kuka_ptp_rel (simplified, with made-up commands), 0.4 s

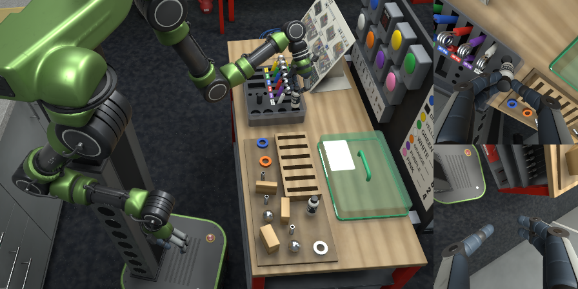R joints 3 -50 138 0 -108 0, 171 -224 957, 35 -2 -94, 94 -4 35, 40, tips 0 -29 145, 12 28 146, -12 28 146. L joints 39 14 99 39 -105 109, 479 466 1026, -3 2 -100, 71 -71 -4, 14, tips 0 16 144, 12 -15 147, -12 -15 146. Torso joints 768. Base. Camera 468 -673 2077, -18 60 -78, 98 21 -6

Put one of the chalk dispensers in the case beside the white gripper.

R: PTP_REL {A1 -0.24, A2 0.05, A3 -0.01, A4 0.07, A5 -0.05, A6 0.26}
R: GRIP(39.8)
L: PTP_REL {A1 0.11, A2 -0.14, A3 -2.68, A4 -0.32, A5 2.12, A6 -1.86}
L: GRIP(0.0)
